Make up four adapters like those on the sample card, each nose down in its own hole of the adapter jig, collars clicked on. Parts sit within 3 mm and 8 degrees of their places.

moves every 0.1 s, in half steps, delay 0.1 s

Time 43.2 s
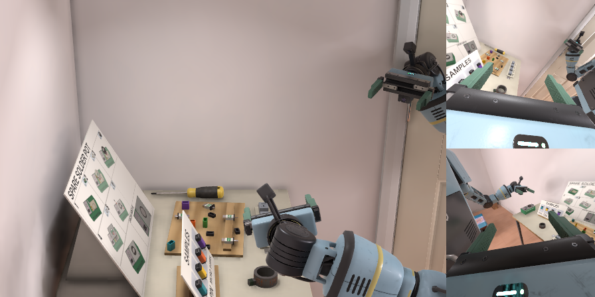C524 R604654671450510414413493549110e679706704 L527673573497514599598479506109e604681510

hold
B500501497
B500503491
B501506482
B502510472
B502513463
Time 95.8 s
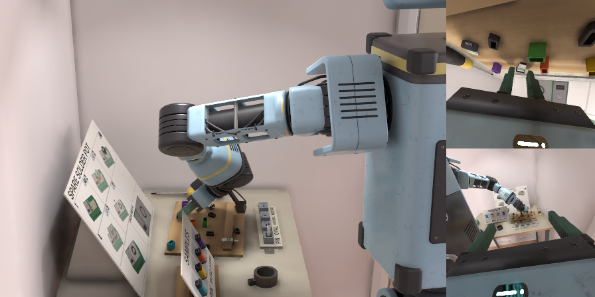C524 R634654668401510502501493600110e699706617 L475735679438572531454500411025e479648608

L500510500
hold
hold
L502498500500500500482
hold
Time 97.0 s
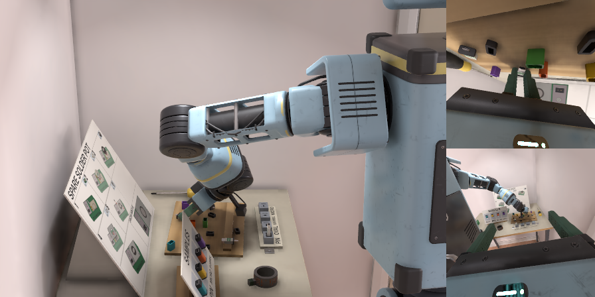C524 R634654668401510502501494600110e699706617 L476736679438572532454500411014e479649609

L513464496485512504500
L519472495479518505500e495478503
L523482494475522506500
L525492494473524505500
L525496494473524506500
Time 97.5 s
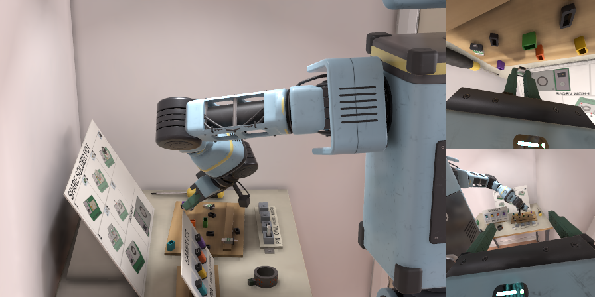C524 R634654668401510502501493600110e699706617 L480728678440575529441483421014e478644609

L526498492473524506500
L525498494472524507500
L525498494470524507500
L526498492471524505500
L525498494473524506500
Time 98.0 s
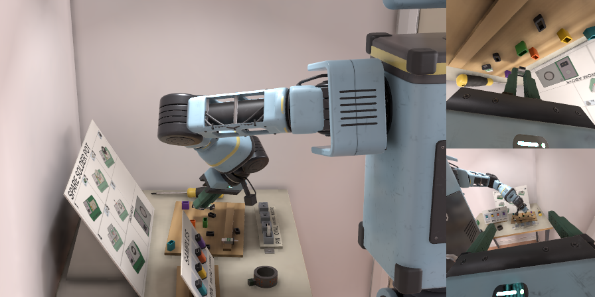C524 R634654668401510502501493600110e699706617 L487728676441578522427460445014e479643613

L525498494473524506500
L526498492473524506500e508494524
L526498492472524507500e510492526
L525498494472524507500
L525498494473524506500
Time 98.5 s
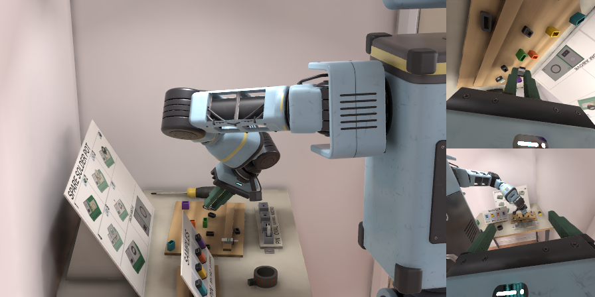C524 R634654668401510502501493600110e699706617 L494727674441579516420446472014e481642618

L526500492473524505500
L525498494473524506500
L525498494473524506500
L525498494473524505500
L526498492472524507500
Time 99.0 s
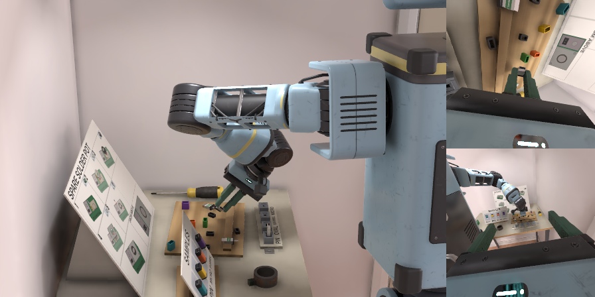C524 R634654668401510502501493600110e699706617 L501727672440579509421439507014e484642624

L526498492472524507500
L526498492473524506500e519496532
L523498494473524505500
L523498494473524506500
L525498494473524506500
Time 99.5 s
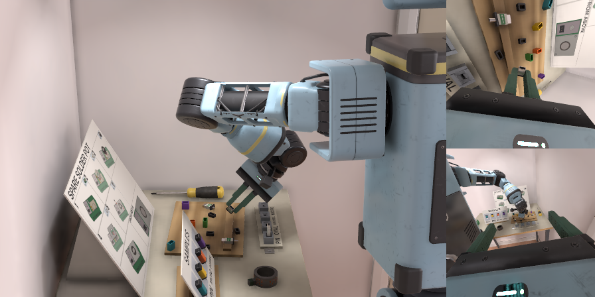C524 R634654668401510502501494600110e699706617 L508726670436577503431441541014e489642632

L525498494472524507500
L525498494472524507500
L525498494473524505500
L526498492473524506500
L526498492473524506500
